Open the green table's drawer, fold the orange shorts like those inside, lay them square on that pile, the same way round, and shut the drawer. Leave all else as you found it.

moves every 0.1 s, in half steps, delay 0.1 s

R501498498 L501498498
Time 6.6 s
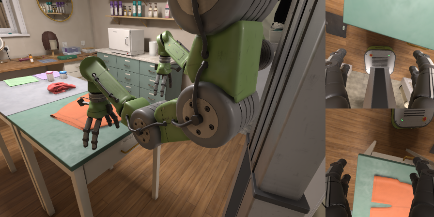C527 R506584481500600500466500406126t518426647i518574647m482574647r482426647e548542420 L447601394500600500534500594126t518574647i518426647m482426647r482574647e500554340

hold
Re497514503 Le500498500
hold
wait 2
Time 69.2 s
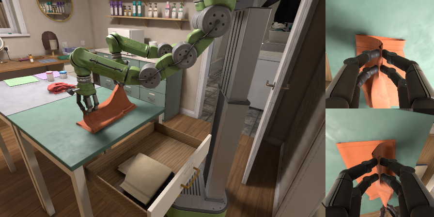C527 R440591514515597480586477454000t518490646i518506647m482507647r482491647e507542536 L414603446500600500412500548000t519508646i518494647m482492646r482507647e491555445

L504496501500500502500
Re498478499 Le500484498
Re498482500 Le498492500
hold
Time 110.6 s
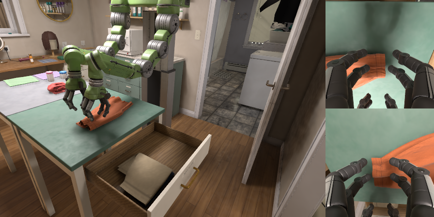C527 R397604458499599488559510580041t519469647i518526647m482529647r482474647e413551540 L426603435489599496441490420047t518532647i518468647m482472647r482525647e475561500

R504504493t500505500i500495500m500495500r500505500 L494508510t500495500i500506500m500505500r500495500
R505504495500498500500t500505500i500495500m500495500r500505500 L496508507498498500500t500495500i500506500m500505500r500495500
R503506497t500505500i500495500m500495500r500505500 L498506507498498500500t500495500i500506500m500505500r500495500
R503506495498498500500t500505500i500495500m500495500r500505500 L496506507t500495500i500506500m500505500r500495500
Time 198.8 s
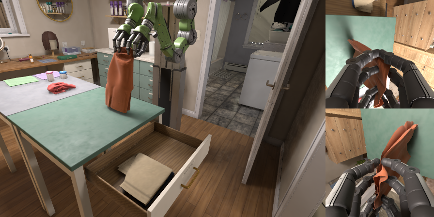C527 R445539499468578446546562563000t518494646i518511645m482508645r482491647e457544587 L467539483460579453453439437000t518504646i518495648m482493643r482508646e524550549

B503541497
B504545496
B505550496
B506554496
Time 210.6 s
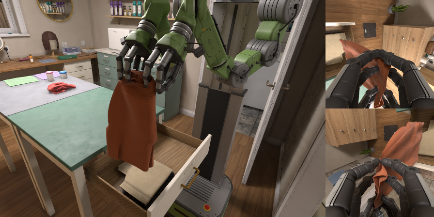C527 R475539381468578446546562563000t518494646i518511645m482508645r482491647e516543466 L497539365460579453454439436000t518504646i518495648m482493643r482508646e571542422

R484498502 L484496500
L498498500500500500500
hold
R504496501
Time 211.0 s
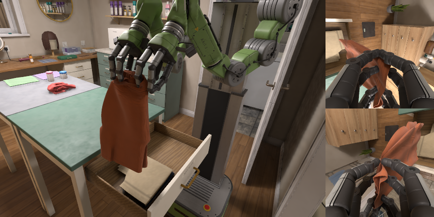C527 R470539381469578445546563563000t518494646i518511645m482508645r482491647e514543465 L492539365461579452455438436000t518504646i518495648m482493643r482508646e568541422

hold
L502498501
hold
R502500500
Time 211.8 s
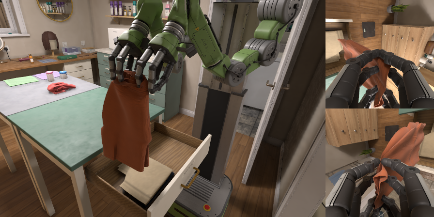C527 R470539380469578445546563563000t518494646i518511645m482508645r482491647e514543465 L492539365461579452455438436000t518504646i518495648m482493643r482508646e568541422

R503500503 L502502501
R503508503e499508496 L502510501e498510499
R502522501e497522497 L502522501e498524499
R502536501e499534496 L502536501e500538498
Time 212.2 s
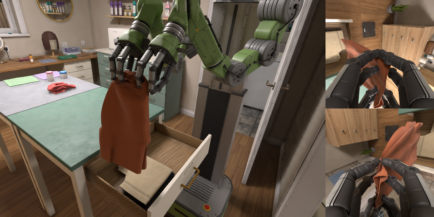C527 R470540381469578446546563563000t518494646i518511645m482508645r482491647e514544465 L493540365461579452455438436000t518504646i518495648m482493643r482508646e568542422

R502548501500500500500e500544500 L502548501e502546500
R502550501e500546500 L502550501e502548500
R502546501e500546498 L502546501e500546500
R502542501e500544498 L502544501e500544498
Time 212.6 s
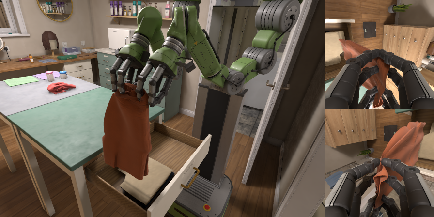C527 R471551380469578446546562564000t518494646i518511645m482508645r482491647e514556466 L492551365461579452455438436000t518504646i518495648m482493643r482508646e569554422

R502540501e497542497 L502542501e498542499
R502540501e497542497 L502540501e498542499
R502542501e498544499 L502542501e498544499
R500542502e498544499 L502542501e498544499
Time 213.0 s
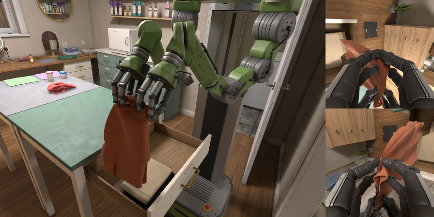C527 R471559380469578446546562563000t518494646i518511645m482508645r482491647e514563466 L492560365461579452455438436000t518504646i518495648m482493643r482508646e569561422

R500540502e497542497 L502540501e498542499
R502534501e497538495 L502534501e495538497
R503520503e496528493 L502522501e495528495
R503506503
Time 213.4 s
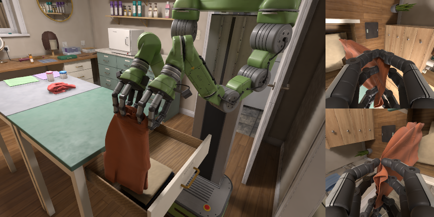C527 R470569380469578446546562563000t518494646i518511645m482508645r482491647e514572465 L492569365461579452455438436000t518504646i518495648m482493643r482508646e569570422

hold
hold
hold
R502500501
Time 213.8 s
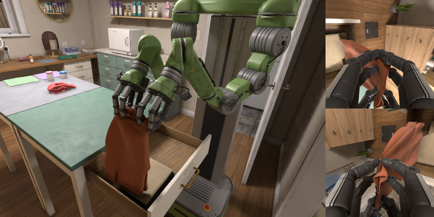C527 R470569381469578446546562563000t518494646i518511645m482508645r482491647e514574465 L492569365461579452455438436000t518504646i518495648m482493643r482508646e568572422

hold
hold
R505506505 L505508505
R508514508502500500500 L508514508
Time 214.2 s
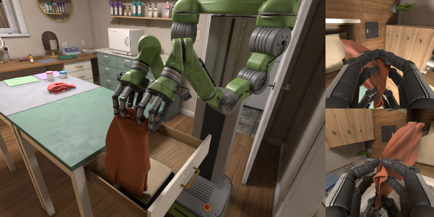C527 R471570381469578446546562563000t518494646i518511645m482508645r482491647e514574466 L493570365461579452455438436000t518504646i518495648m482493643r482508646e569572422

R509518510 L509518512502500500500
R509516512 L509516512
R509516512502500500500 L510516514
R512516514 L510516514
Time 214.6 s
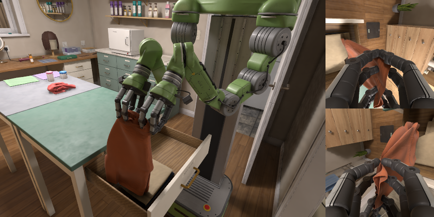C527 R472574383469579447546561564000t518494646i518511645m482508645r482491647e515576468 L494574367461579453455439435000t518504646i518495648m482493643r482508646e570574423

R512512514502500500500 L510514514501500498500
R512512516 L512512516
R513510517 L515510517502500500500
R515510519501500498500 L515510519502500500500
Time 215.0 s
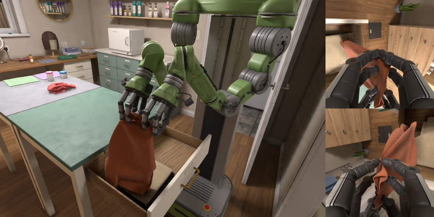C527 R474577386470580448546560565000t518494646i518511645m482508645r482491647e517578470 L496577370462580454454440435000t518504646i518495648m482493643r482508646e573576425

R516508521 L516510523
R516510523502500500500 L516508523502500500500
R517510525502500500500 L516510523
R517508525 L517508525501500498500
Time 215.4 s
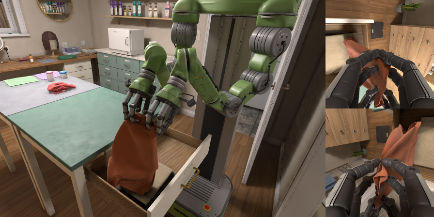C527 R477579390470580448547559566000t518494646i518511645m482508645r482491647e519580475 L499579375462581455454441434000t518504646i518495648m482493643r482508646e576578427

R517508525502500500500 L517508525501500498500
R516508523 L516508523
R516508523501500498500 L516508523502500500500
R516508521501500498500 L516508521
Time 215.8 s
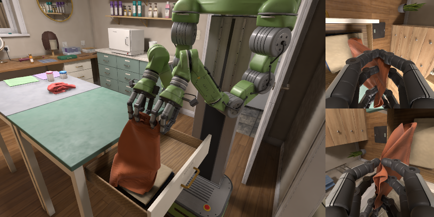C527 R480581395471581449547558566000t518494646i518511645m482508645r482491647e521581479 L502581380463581455453442433000t518504646i518495648m482493643r482508646e579580430

R514508521502500500500 L515508519502500500500
R514508521502500500500 L516510521
R515508519502500500500 L514508521501500498500
R515508519502500500500 L514508521
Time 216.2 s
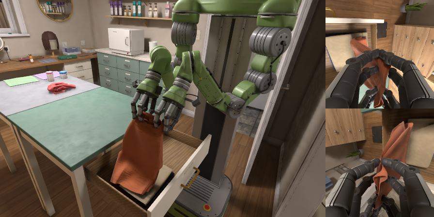C527 R483583399472582450548557567000t518494646i518511645m482508645r482491647e523582483 L505583384463582456453443433000t518504646i518495648m482493643r482508646e583582432

R514508521502500500500 L513508519502500500500
R514508521 L515508519502500500500
R515508519502500500500 L515508519
R515508519 L514508521501500498500
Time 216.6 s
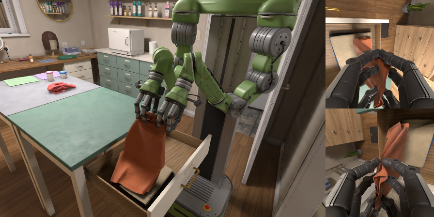C527 R486585403472583451548556568000t518494646i518511645m482508645r482491647e525583488 L508585388464583457452444432000t518504646i518495648m482493643r482508646e586583434

R513508519501500498500 L513508519
R511508520 L513508517502500500500
R507504513 L509504512
hold
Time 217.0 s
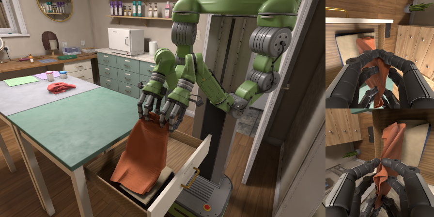C527 R488587407473584452548555568000t518494646i518511645m482508645r482491647e527584492 L510588392465584458452445431000t518504646i518495648m482493643r482508646e589584436

hold
hold
hold
R502498501
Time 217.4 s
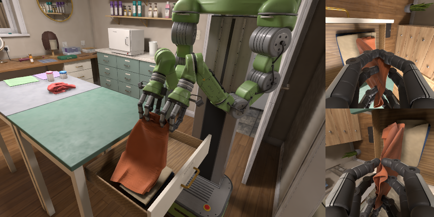C527 R488587407473584452548555568000t518494646i518511645m482508645r482491647e527584492 L510587392465584458452445431000t518504646i518495648m482493643r482508646e589584437

hold
L502500501
R505500505 L505500505
R509500512 L509500510
R512500516 L510500516502502500500
R513500517502502500500 L513502517
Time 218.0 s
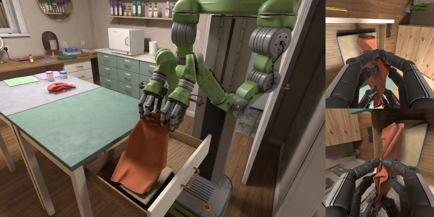C527 R489588408473584452548555568000t518494646i518511645m482508645r482491647e527585493 L511588393465584458452445431000t518504646i518495648m482493643r482508646e590584437

R513502517 L512502516
R512502516 L512502516
R512502516 L510502516501500498500
R512500516 L510502516
